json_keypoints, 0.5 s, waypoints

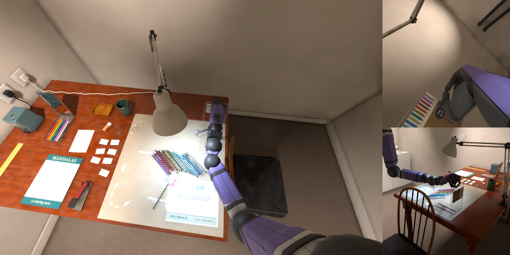R 154 -544 219, -1 -92 -39, 1 -39 92, 0, tips 17 39 104, 19 54 104, 7 34 82, -9 30 74, -18 31 66. Base. Camera 209 -63 826, 7 -46 -89, -99 -14 0
{"arm": {"points": [155.2, -433.0, 265.4, 154.2, -539.6, 209.5, 154.3, -547.4, 228.0], "thumb": [17.4, 39.3, 104.5], "index": [19.3, 54.4, 104.2], "middle": [6.6, 34.2, 82.3], "ring": [-8.6, 30.3, 74.2], "little": [-17.8, 31.3, 66.2]}, "base": [0.0, 0.0, 0.000]}

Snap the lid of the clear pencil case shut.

{"arm": {"points": [152.9, -433.4, 277.1, 152.6, -521.1, 188.8, 153.2, -554.0, 246.2], "thumb": [17.3, 2.7, 122.1], "index": [15.0, 91.6, 121.3], "middle": [6.6, 35.9, 86.9], "ring": [-8.6, 31.3, 77.2], "little": [-18.0, 32.4, 68.9]}}
